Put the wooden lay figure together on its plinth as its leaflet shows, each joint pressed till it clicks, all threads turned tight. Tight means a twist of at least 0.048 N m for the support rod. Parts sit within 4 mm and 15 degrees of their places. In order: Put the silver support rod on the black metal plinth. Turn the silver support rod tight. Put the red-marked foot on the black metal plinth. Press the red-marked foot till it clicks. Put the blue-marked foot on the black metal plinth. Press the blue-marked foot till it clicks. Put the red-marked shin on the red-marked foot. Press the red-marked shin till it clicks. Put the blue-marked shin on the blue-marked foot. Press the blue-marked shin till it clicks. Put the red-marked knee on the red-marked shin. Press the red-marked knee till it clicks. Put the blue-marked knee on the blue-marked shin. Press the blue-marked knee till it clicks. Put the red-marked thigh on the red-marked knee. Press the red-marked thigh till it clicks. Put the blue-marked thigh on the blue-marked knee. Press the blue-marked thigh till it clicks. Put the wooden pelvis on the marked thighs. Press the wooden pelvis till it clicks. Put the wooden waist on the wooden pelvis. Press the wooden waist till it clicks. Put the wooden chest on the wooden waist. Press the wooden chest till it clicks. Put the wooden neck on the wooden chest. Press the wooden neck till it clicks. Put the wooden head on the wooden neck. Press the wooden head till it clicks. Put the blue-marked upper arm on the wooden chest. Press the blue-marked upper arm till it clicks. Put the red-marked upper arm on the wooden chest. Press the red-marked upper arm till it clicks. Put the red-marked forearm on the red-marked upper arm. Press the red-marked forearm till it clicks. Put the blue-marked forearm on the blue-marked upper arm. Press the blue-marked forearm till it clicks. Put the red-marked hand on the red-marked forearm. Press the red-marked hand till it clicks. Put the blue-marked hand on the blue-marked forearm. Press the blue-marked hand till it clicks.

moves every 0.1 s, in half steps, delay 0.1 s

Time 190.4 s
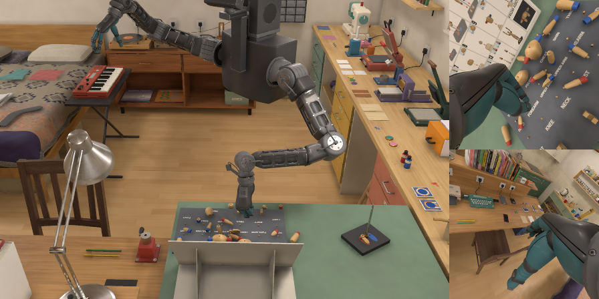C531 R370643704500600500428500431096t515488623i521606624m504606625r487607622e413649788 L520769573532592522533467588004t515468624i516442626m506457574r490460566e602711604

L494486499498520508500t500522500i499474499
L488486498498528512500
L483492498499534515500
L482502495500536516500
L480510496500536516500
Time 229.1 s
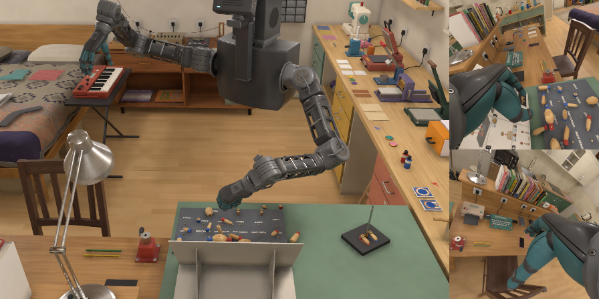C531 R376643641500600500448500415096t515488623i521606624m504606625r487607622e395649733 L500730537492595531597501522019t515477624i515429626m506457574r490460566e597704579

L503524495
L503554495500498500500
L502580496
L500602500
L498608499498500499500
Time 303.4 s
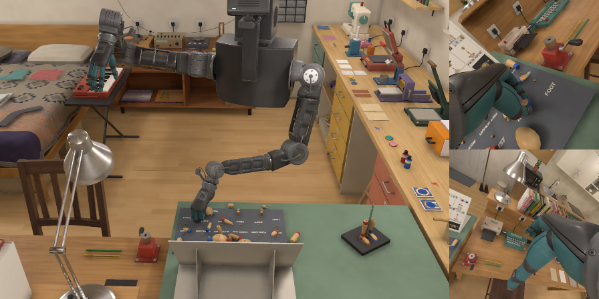C531 R392642602500600500471500404096t515488623i521606624m504606625r487607622e388649696 L469789588496600501549501587006t515470624i516441625m507456572r490460563e572733631

L500486500m500500497r500500497
L500474500m500500497
L500464500m500500497r500500497
L500462500
L500470500m500500497r500499498
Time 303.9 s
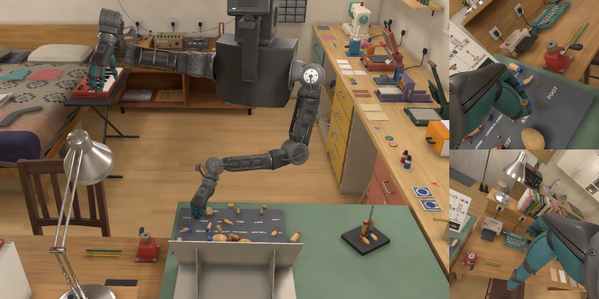C531 R392642602500600500471500404096t515488623i521606624m504606625r487607622e388649696 L469782588496600501549501587006t515470624i516441625m507456568r490460559e572733630

L500484500
hold
Lm500500498r500499499
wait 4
L518492501
L538484500
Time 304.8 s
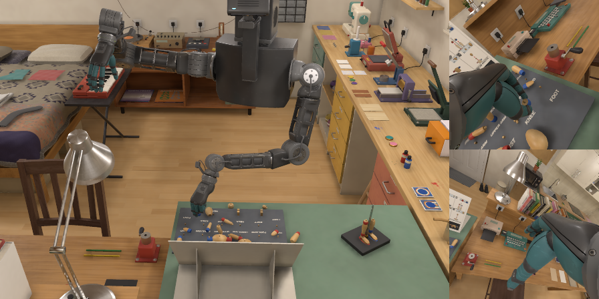C531 R392642602500600500471500404096t515488623i521606624m504606625r487607622e388649696 L469780588496600501549501587006t515469624i516441625m507456564r490458558e573734630

L572478501
L596474499
L615474498
L619478498e611496505
L619480498e615486505
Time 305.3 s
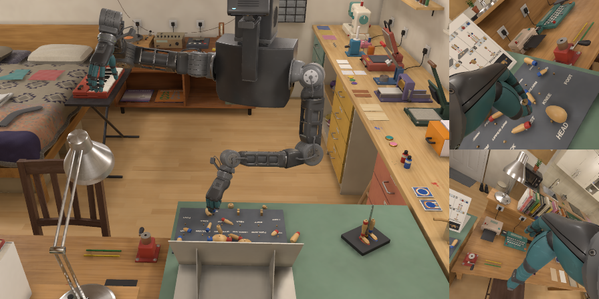C531 R392642602500600500471500404096t515488623i521606624m504606625r487607622e388649696 L491774588496600501549501587006t515469624i516441625m507456564r490458558e596735632

L620482497e614478507
L620482497e614470512
L622484498e616462513
L620486497e616450513
L620486497e614436512
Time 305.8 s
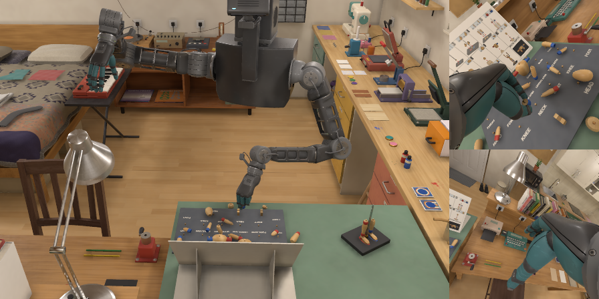C531 R392643602500600500471500404096t515488623i521606624m504606625r487607622e388649696 L521769587496600501549501587006t515469624i516441625m507456564r490458558e626727635

L621486495501498498500e613422513
L623486496e611408514
L622488493498494499500e604396513
L622488493500488500500
L620488492500480500500
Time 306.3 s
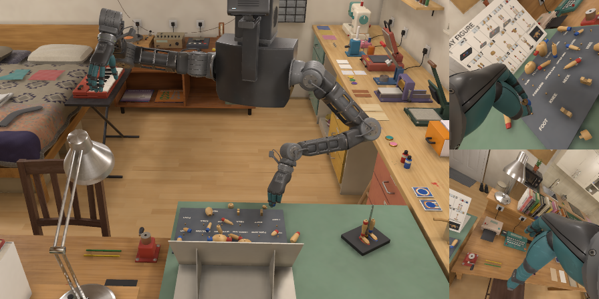C531 R392643602500600500471500404096t515488623i521606624m504606625r487607622e388649696 L552766586497600501546501589006t515469624i516441625m507456564r490458558e653702638

L619488494500474500500
L617488495500468500500
L613488493500464500500
L605490491500464500500e503328422
Re501498498 L601490489500466500500e481338422
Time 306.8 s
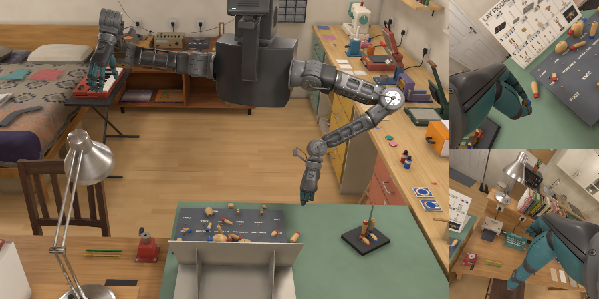C531 R392642602500600500471500404096t515488623i521606624m504606625r487607622e388649696 L581763584496600500522501597006t515469624i516441625m507456564r490458558e664664630

L607490487501464498500
L618490489501460498500
L620490488500458500500
L622492484500458500500e482426499
L621494482503458499500e483442502
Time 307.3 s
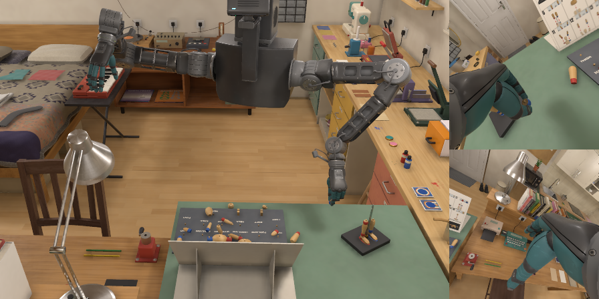C531 R392642602500600500471500404096t515488623i521606624m504606625r487607622e388649696 L610761581496600499489500599006t515469624i516441625m507456564r490458558e658637623

L621494482503458499500e485454503
L620496476501460498500e490468506
L616500470501460498500e495480504
L602506459500460500500e497500496
L578512444500460500500
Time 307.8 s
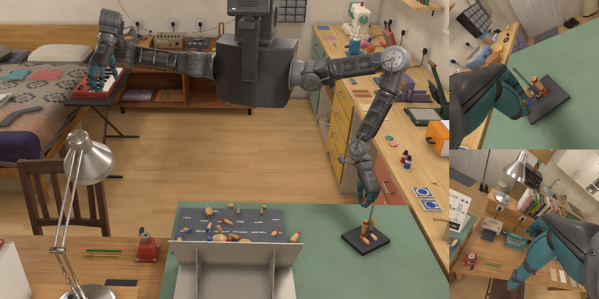C531 R392642602500600500471500404096t515488623i521606624m504606625r487607622e388649696 L640760575497600500455499589006t515469624i516441625m507456564r490458558e656630624

L540520440501464498500
L496524441501468498500
L472522455501476498500
L470516472500484500500
L481506485500490500500e507530499
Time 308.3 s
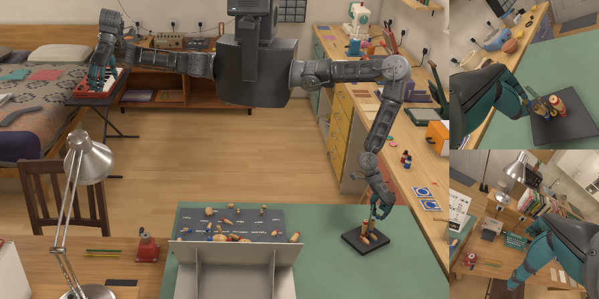C531 R392642602500600500471500404096t515488623i521606624m504606625r487607622e388649696 L644765561498600500433498574006t515469624i516441625m507456564r490458558e658642621

L489502494500496500500e500510496
hold
hold
hold
hold
L500498504
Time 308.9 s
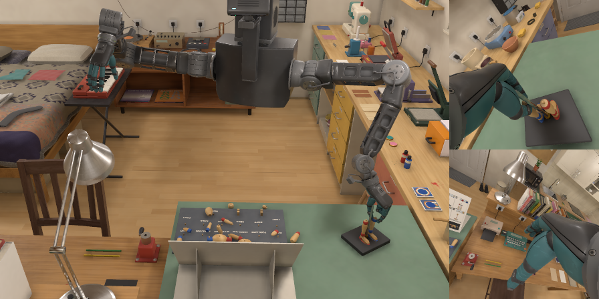C531 R392642602500600500471500404096t515488623i521606624m504606625r487607622e388649696 L642766560498600500431499572006t515469624i516441625m507456564r490458558e658644621

L500496509499500497500
L499494511
L498496512499500497500
L499496511499500497500
hold
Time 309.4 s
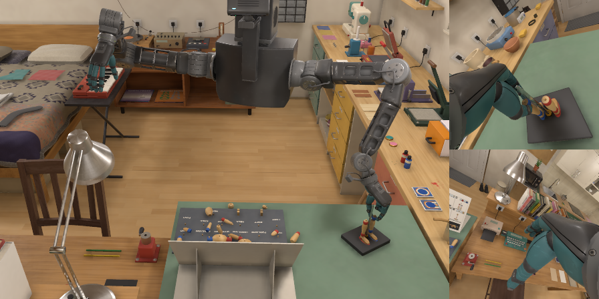C531 R392642602500600500471500404096t515488623i521606624m504606625r487607622e388649696 L642765563500600499431500572006t515469624i516441625m507456564r490458558e658642621

L499500502
L500506500
L500512500
L500512500
L500510500
